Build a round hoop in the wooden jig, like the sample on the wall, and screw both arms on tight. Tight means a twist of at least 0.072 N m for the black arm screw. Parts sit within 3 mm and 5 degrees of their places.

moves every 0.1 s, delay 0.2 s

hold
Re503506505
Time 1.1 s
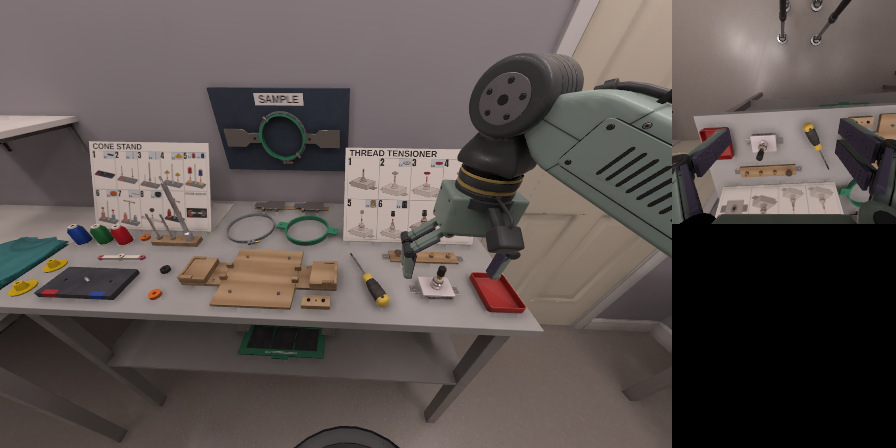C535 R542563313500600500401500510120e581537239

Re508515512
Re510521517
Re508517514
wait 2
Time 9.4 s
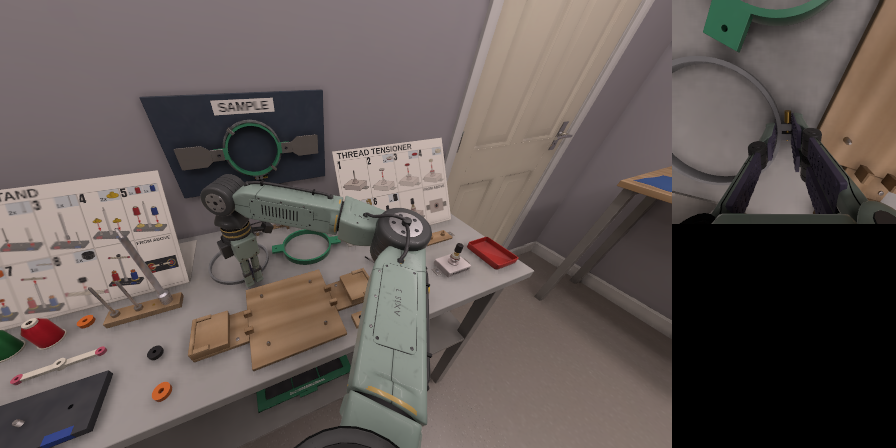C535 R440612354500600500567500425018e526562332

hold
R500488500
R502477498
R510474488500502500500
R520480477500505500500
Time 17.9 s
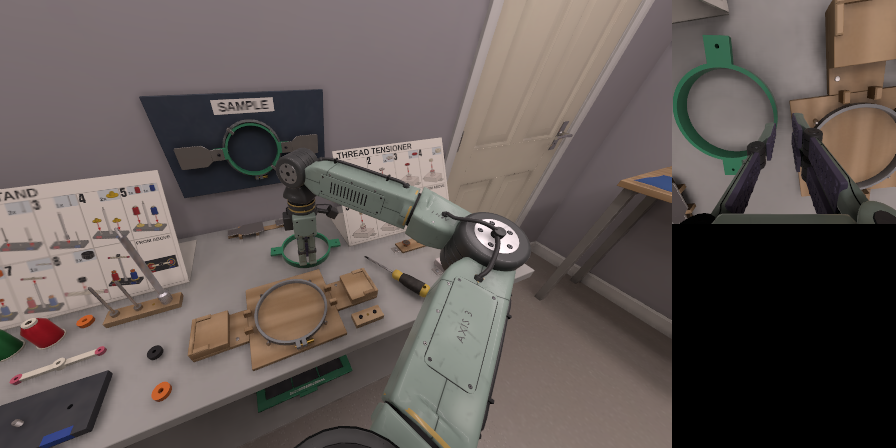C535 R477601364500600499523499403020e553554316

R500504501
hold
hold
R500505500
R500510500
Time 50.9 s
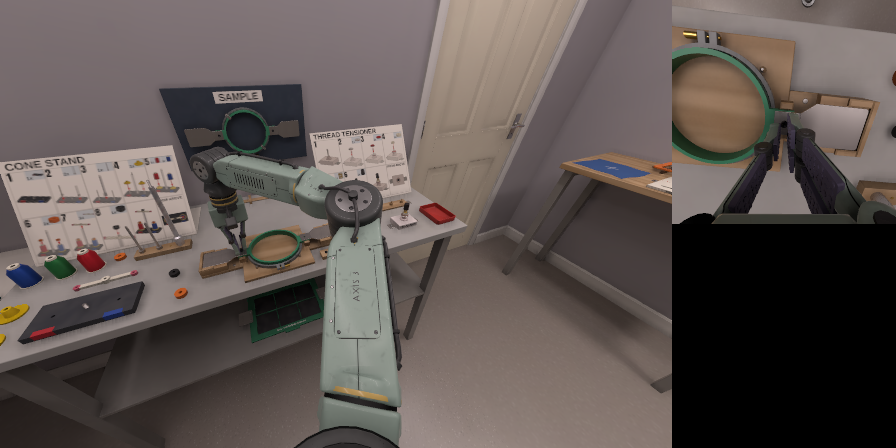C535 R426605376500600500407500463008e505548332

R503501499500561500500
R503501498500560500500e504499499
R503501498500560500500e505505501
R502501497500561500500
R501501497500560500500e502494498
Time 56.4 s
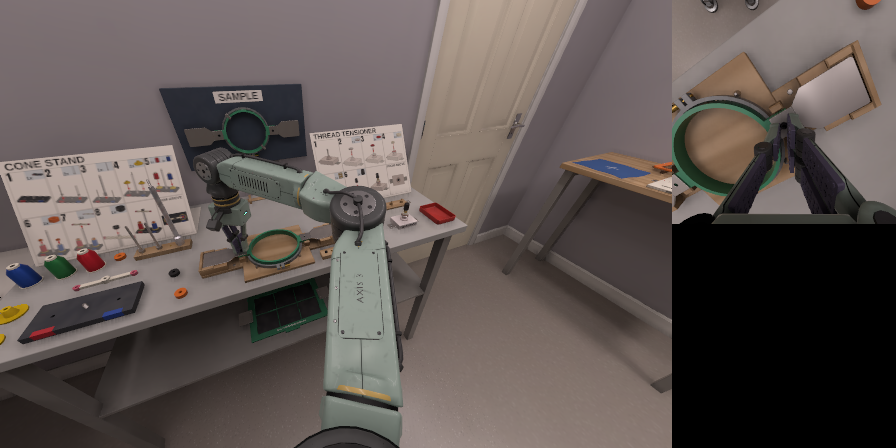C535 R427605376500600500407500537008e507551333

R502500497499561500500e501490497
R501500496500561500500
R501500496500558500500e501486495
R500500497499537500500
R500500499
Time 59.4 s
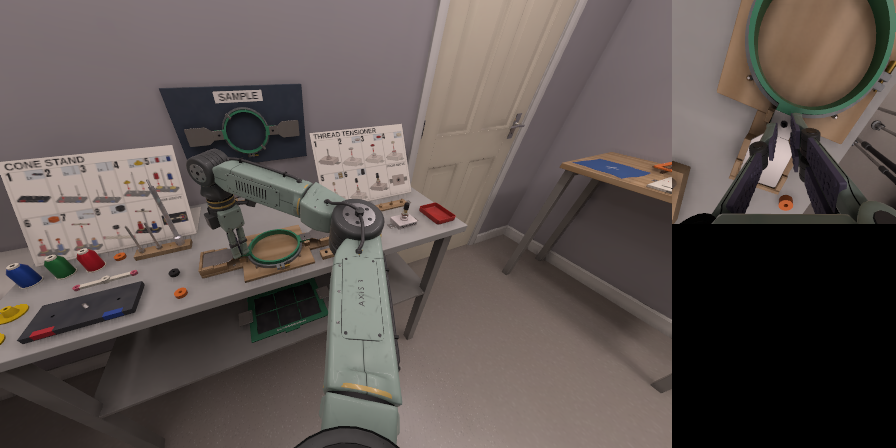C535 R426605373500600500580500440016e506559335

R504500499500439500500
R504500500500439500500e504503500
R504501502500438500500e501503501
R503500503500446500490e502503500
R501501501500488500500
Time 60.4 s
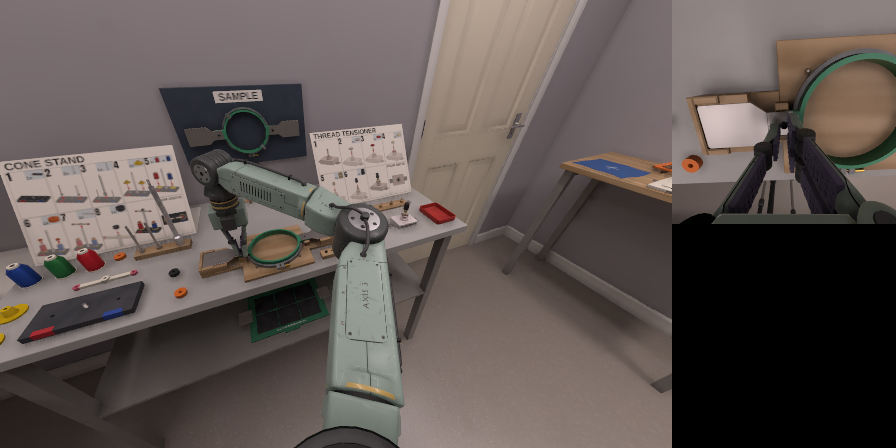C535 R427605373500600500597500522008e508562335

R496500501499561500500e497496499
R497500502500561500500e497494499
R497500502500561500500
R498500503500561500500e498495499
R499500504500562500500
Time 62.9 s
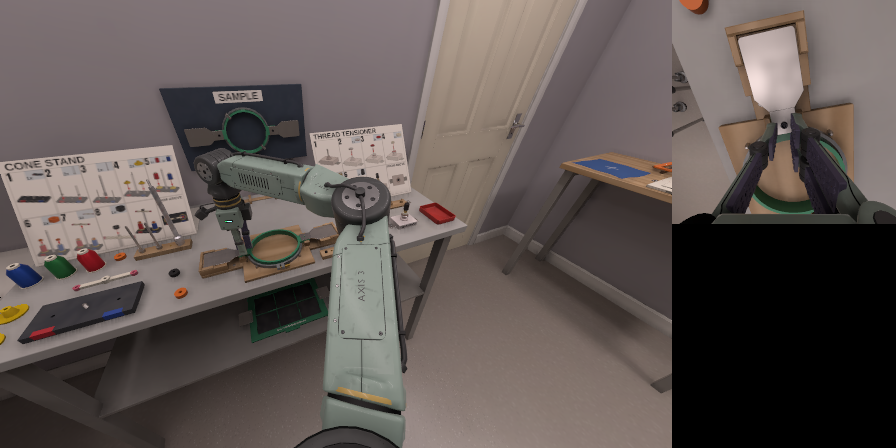C535 R429605375500600500459500591016e508548332

R497501502500439500500
R496500502500439500500e497508502
R496500501500438500500e496508502
R496500500500439500500e496507502
R496500499500439500500e497508502
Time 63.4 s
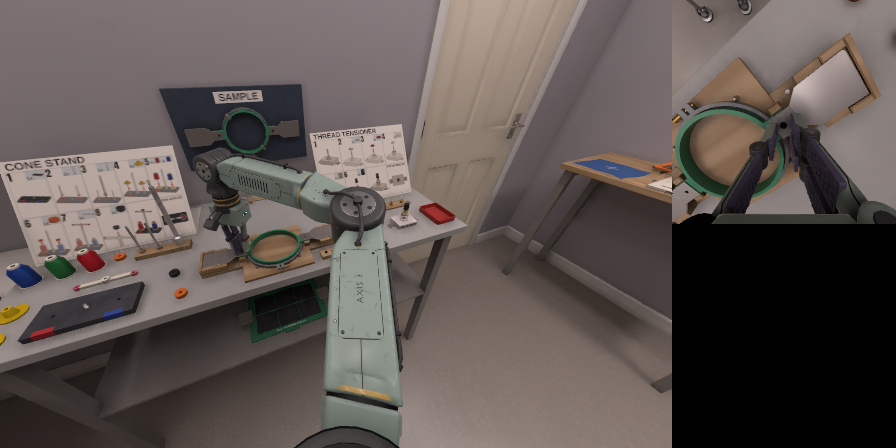C535 R427605376500600500400500505016e506553334

R497500499500440500500e497507502
R497501498500439500500
R498501497500439500500e500505501
R498500496500438500500
R499500496500439500500e500504501
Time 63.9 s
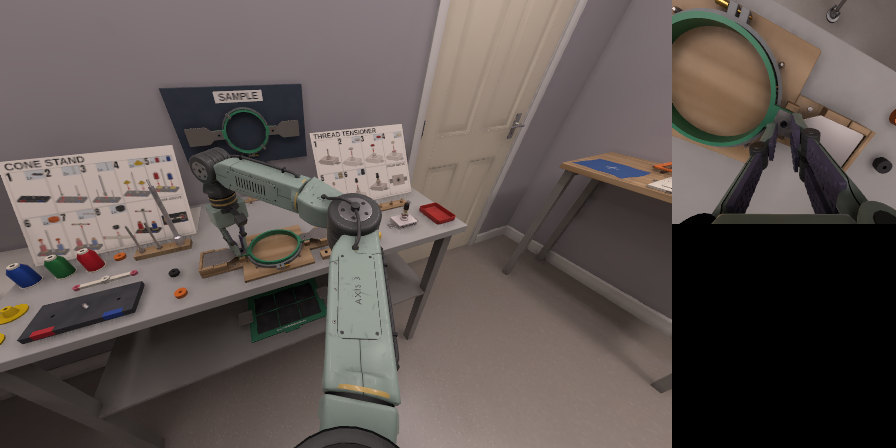C535 R425605376500600500442500419016e505556334

R500501496500439500500e501505501
R501500497500439500500e504505500
R501500497500439500500
R502501497500438500500e503506501
R503501497500440500500
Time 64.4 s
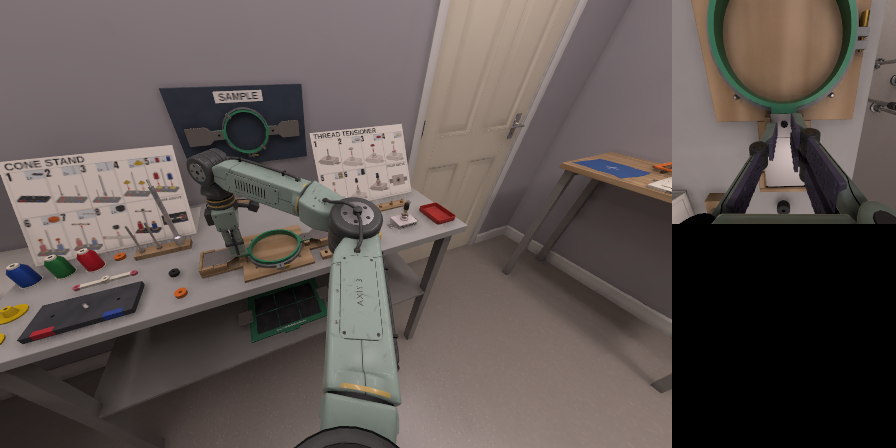C535 R425605374500600500547500411016e505559335

R504500498500439500500e505503500
R504500499500440500500e504502500
R504500500500438500500e504503500
R503501500500439500500e502505501
R503500502500439500500
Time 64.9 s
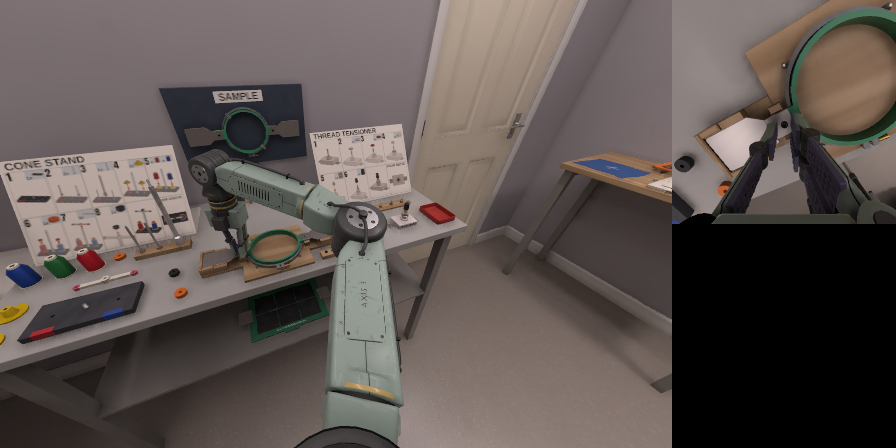C535 R427605373500600500600500501016e507561335

R503500503500443500500e502504500
R502501502500463500500
R501500500500485500500
hold
hold
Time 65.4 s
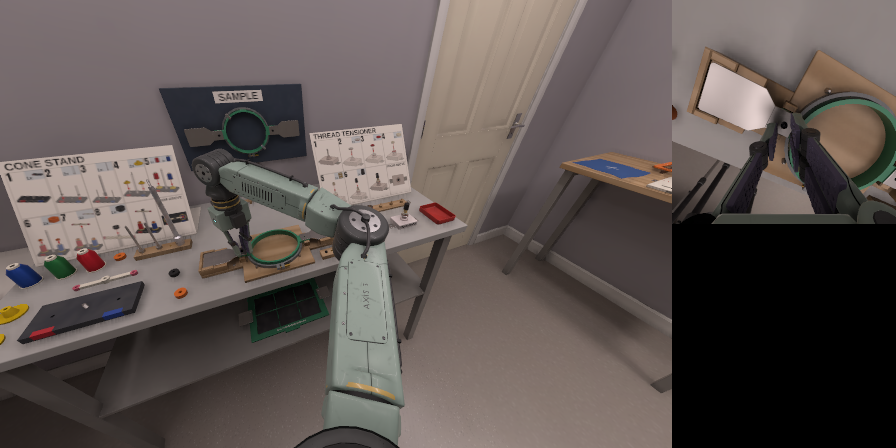C535 R428605373500600500563500577016e508563336

R499501499500525500490
R497501498500549500500e498496500
R496501498500560500500
R496500499500561500500e498494499
R496500500499561500500e497495499
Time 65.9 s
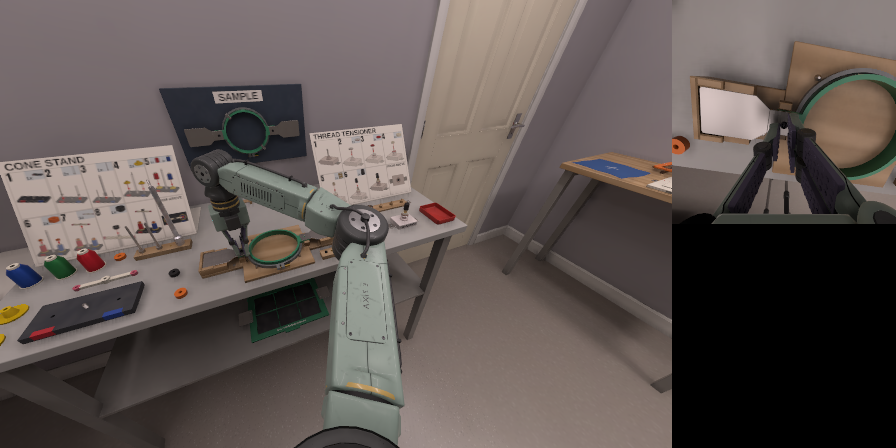C535 R427605373500600500594500533008e508563335

R496500501499561500500e497495499
R496500502500561500500e495495500
R497500502500561500500e498494499
R498500502500561500500
R498500503500561500500
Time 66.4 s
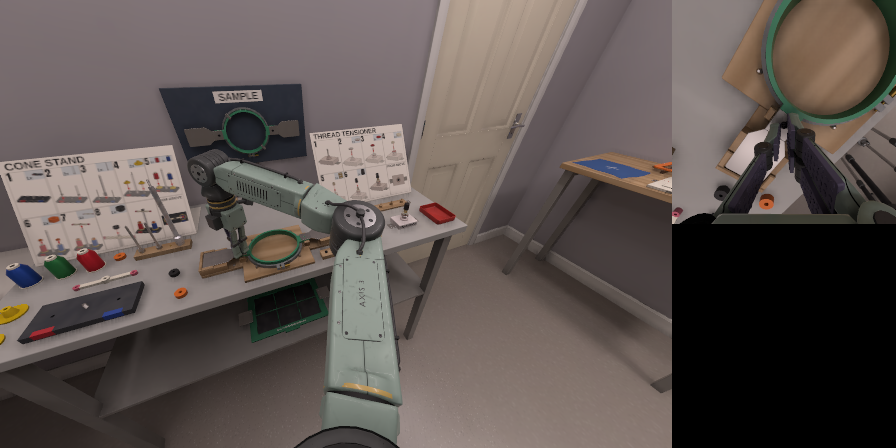C535 R426605373500600500572500430007e506560335

R499500504500561500500e498495499
R499500504500561500500e497493499
R501500504500560500500e499493499
R501500504500561500500e499494499
R503500503500561500500e501494499
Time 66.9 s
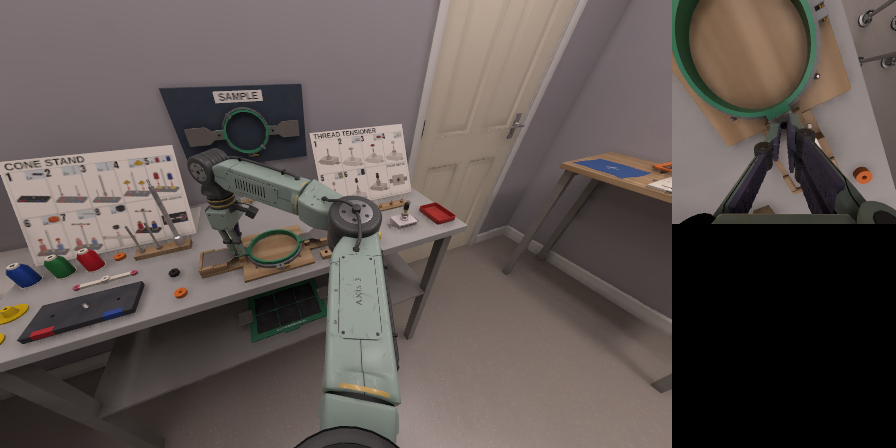C535 R425605375500600500481500402008e505558335

R503500503500561500500
R503500502500560500500e503494498
R504500501500560500500
R504500500500561500500e502491498
R504500500500561500500e503490497
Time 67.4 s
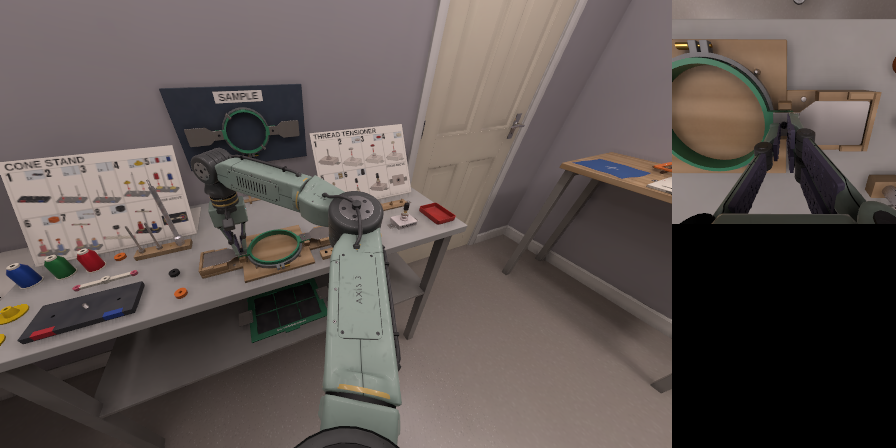C535 R426605376500600500404500473008e506555334

R503500499500561500500e503490497
R503500498500561500500
R503500497500561500500e503491497
R503500497500562500500
R502500497500562500500e502488496
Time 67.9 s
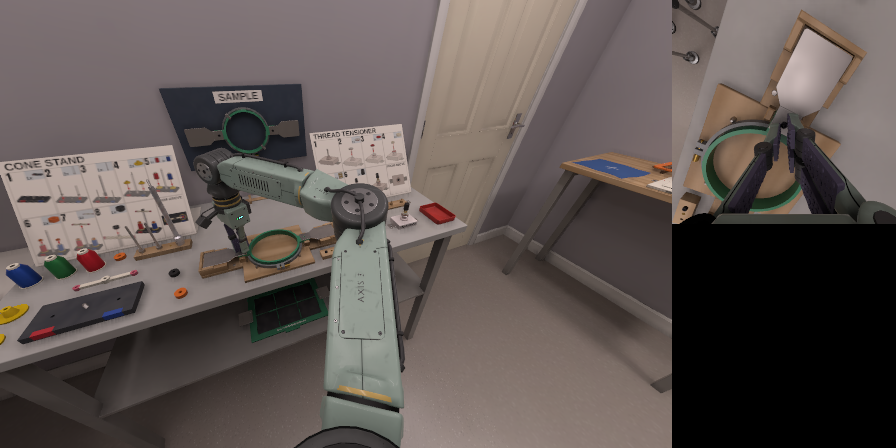C535 R428605376500600500431500573008e507551333

R501500497500554500508
R500500499500513500500
R499500502500469500500e499505502
R499500503500445500500
R498500503500439500500e498510503
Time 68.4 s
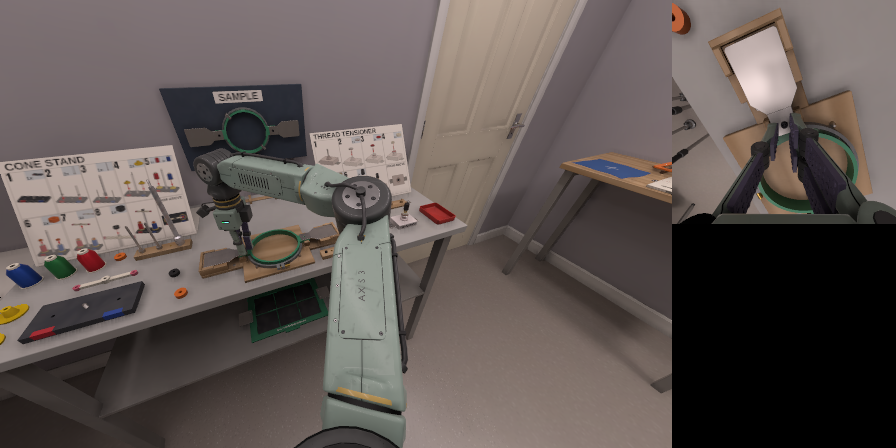C535 R429605375500600500491500600016e508547332

R497500503500439500500
R497500503500441500500e496509503
R497500502500442500500
R497500501500441500500e497507502
R496501500500440500500
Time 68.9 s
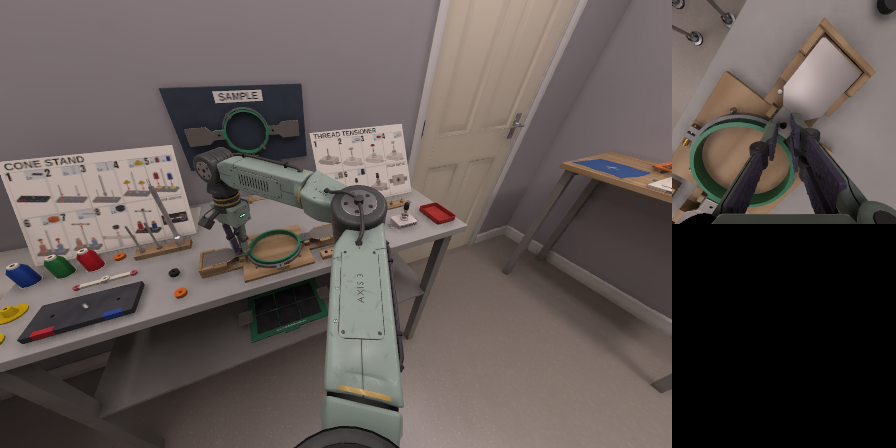C535 R428605376500600500408500540016e507552333

R496501499500440500500e498506501
R496500499500440500500e498506501
R497500498501440500500e499504501
R497501497500441500500
R498500497500441500500e500506501
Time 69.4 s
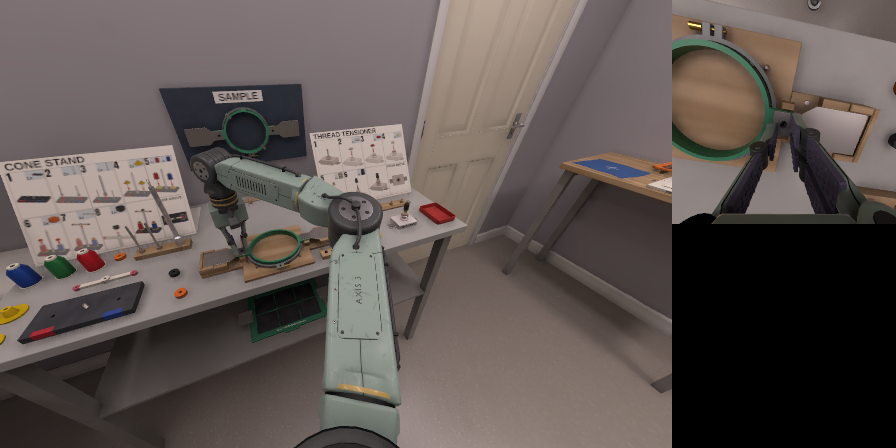C535 R425605376500600500429500430016e505556334

R499500497500441500500
R500500497500440500500e503504500
R501500496500440500500
R501500496500441500500e503503500
R502501497500440500500e504504500
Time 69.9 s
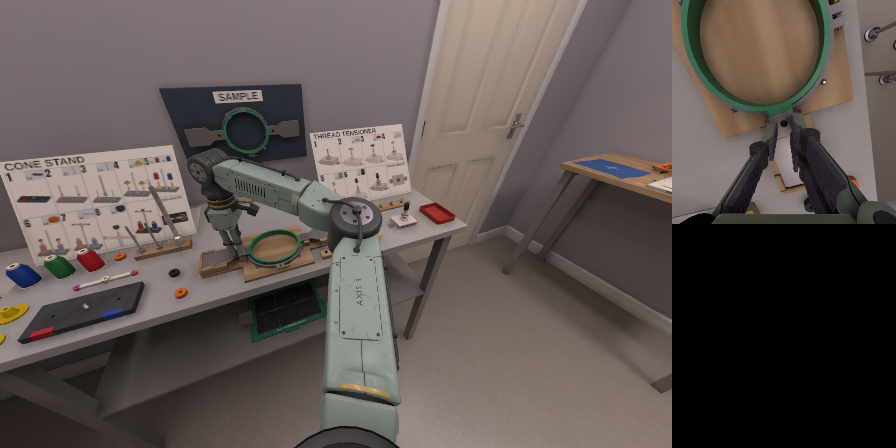C535 R425605374500600500517500402016e505558335

R502500498500441500500
R503500498500441500500e502504501
R503501498500441500500
R504500499500441500500e504503500
R503500500500448500491e503503500
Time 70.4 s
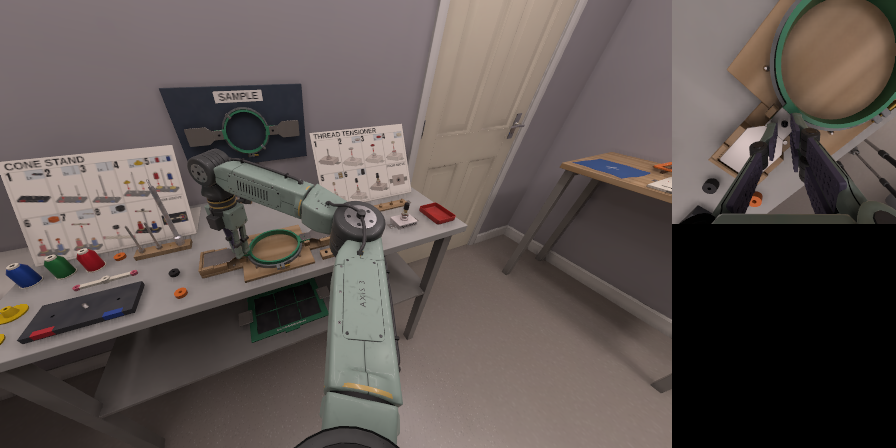C535 R426605373500600500595500469016e507561335

R501501501500489500500
R498501500500532500500
R496500500500555500500e496495500
R496500501500560500500e497493499
R496500502500561500500e497494499
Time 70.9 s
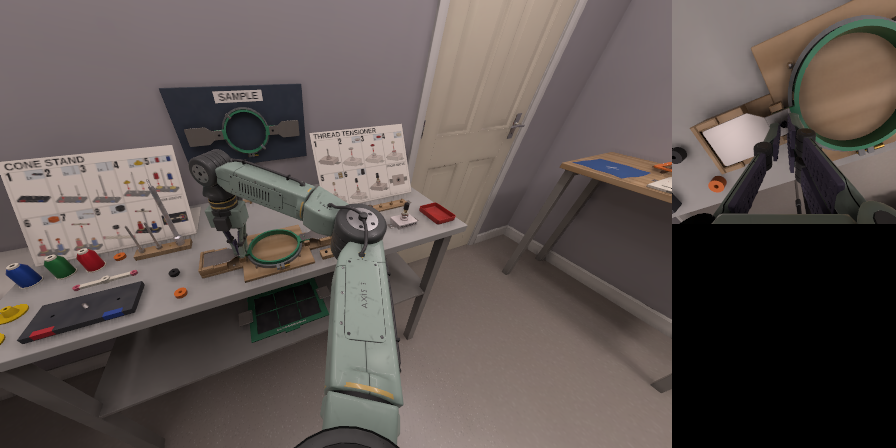C535 R427605373500600500600500490008e507562335

R497500502500560500497e498496499
R498500503500559500500
R498500503500560500500e498495499
R499500504500559500500
R500500504500560500500e499494499
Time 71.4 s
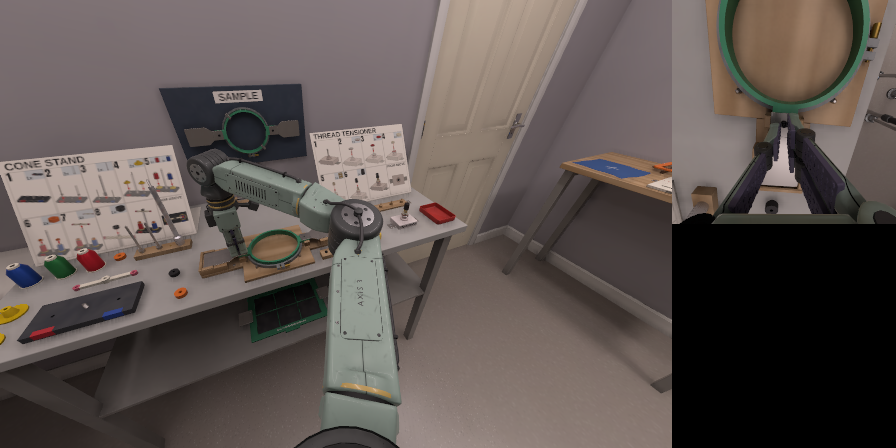C535 R425605374500600500538500407008e506560335

R501500503500559500500e500495499
R502500503500559500500e501493498
R503500503500560500500
R503500503500560500500e503494498
R503500502500560500500
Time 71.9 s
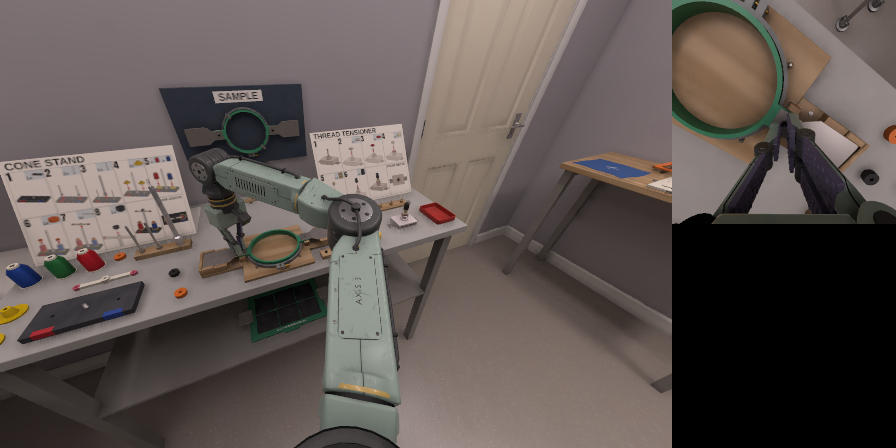C535 R425605376500600500436500423007e505556335

R503500501500559500500e503492498
R504500500500559500500
R504500499500559500500e503492498
R504500499500560500500e503491497
R503500498499556500500e502491497
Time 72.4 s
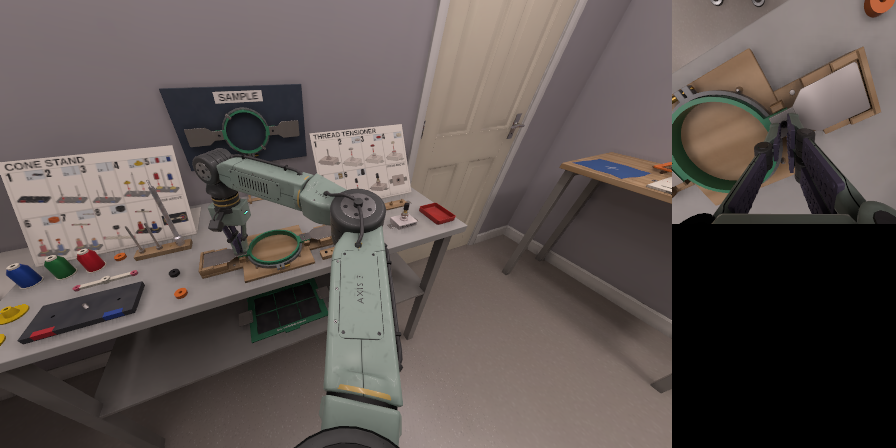C535 R427605376500600500402500519007e507554334

R502500499499536500500
R500500499500514500500
hold
hold
R500500500
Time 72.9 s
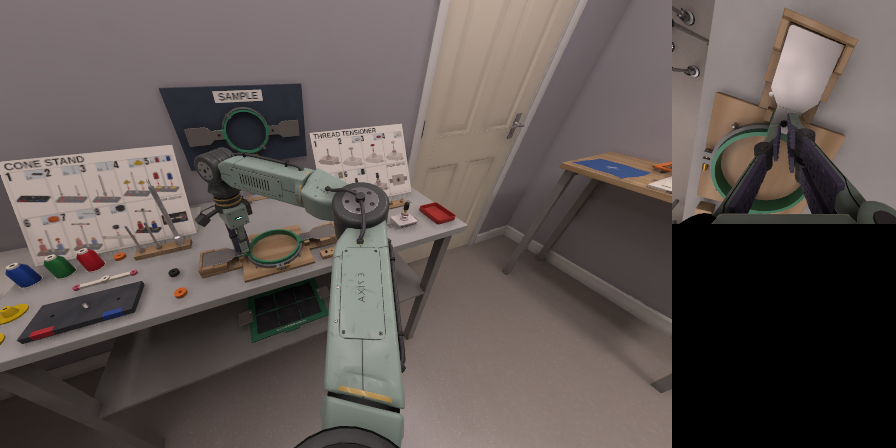C535 R428605376500600500433500575008e508550333

hold
R500500499500513500500
R501500498500536500500e502494498
R501500497500552500500
R500500496500558500500e501488496
R499500497500547500509e500490496
R498500498500524500500
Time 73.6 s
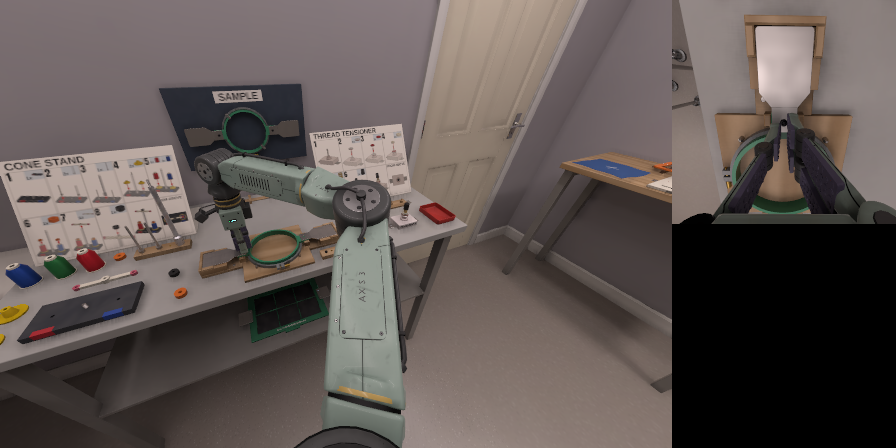C535 R429605375500600500471500596007e508548332

hold
hold
hold
hold
R500488500500496501500
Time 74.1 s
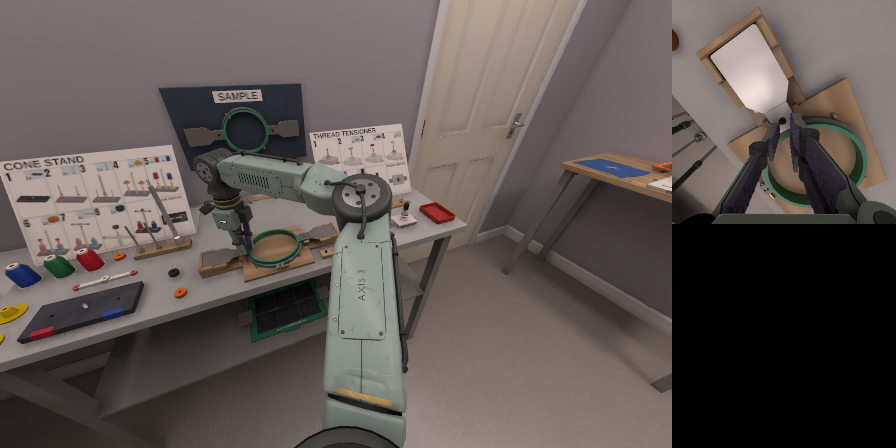C535 R429605374501600500514500599015e508545331

R505476501500490500500
R514480501500473500500e511495497
R523493501500455500500e521502498
R529502502499445500500e526509499
R529502502499443500500e525511499
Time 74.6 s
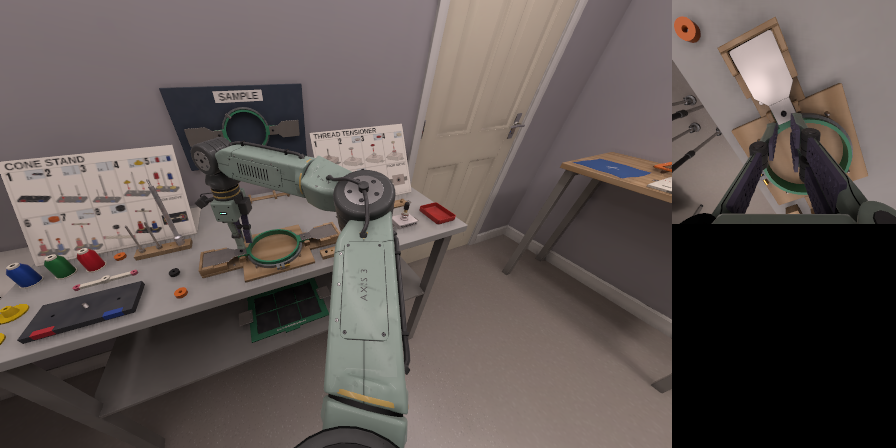C535 R431598374500600500496500600016e510544330

R529501501500442500500e525511498
R529501502500442500500e525511497
R529502501500442500500e523511497
R529502501500442499500e523511496
R529502501500442499500e522511495
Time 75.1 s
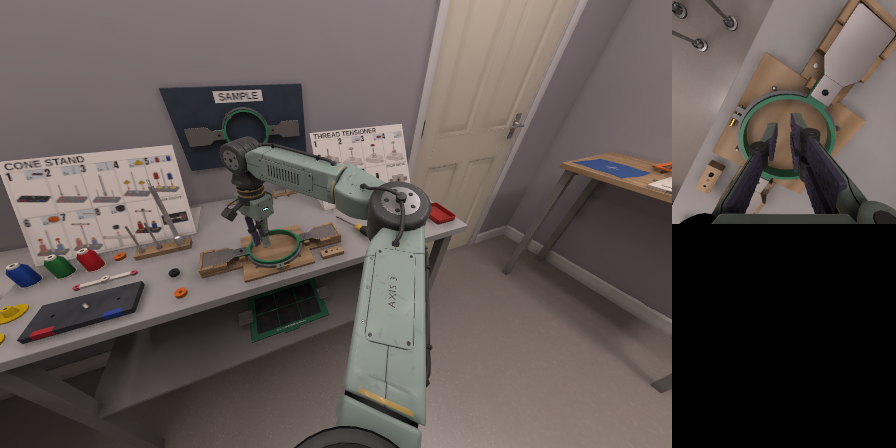C535 R446599375499600500413499549016e523549329

R528501502500443500500e521511495
R528501502500442500500e521511494
R528501502500442500500e521511493
R528501501500443500500e520512493
R529501501500443499500e519508492
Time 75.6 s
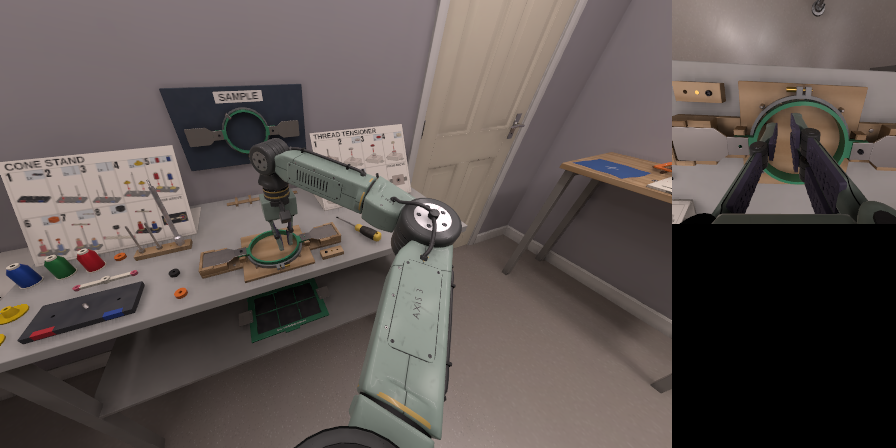C535 R461600376499600500414500449016e536555327

R528501502500443499500e518497489
R528502502500442500500e518495488
R529504501500445500500e519504489
R530508501500449500500e519511490
R526512501500464500500
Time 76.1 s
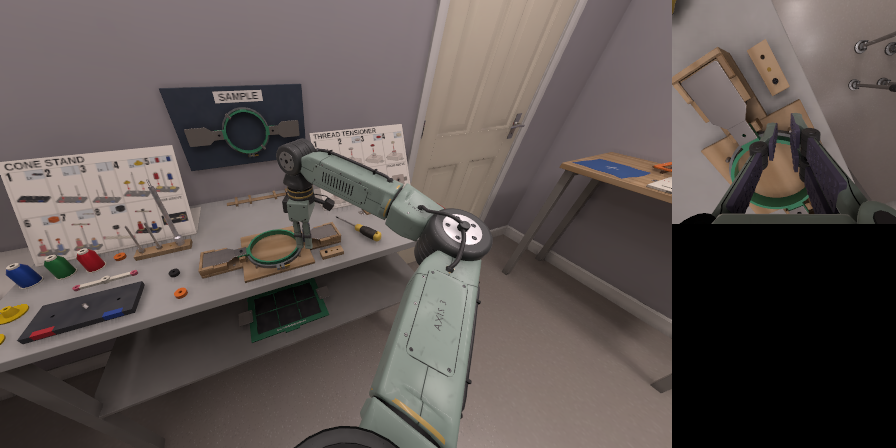C535 R476600377499600500499500400016e546557322

R521515501500478500500
R511511501500491499500
R504505501
R500500500500500500500
hold
